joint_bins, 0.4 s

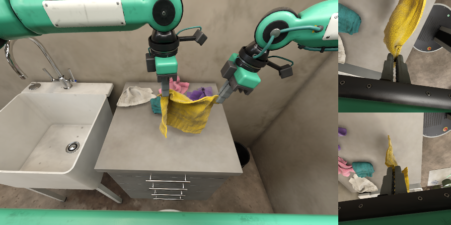R joints 137 46 -126 122 -55 60 -29, 467 -154 1149, 2 29 -96, -100 3 -1, 3. L joints 113 23 -91 109 112 -91 5, 467 18 1175, 0 0 -100, -99 -15 0, 6. Torso joints 668. Base. Camera 134 0 1456, 66 1 -75, 2 -100 0

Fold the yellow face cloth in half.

139 102 128 119 125 168 138 0 126 123 129 126 127 128 101 10 128 128 128 128
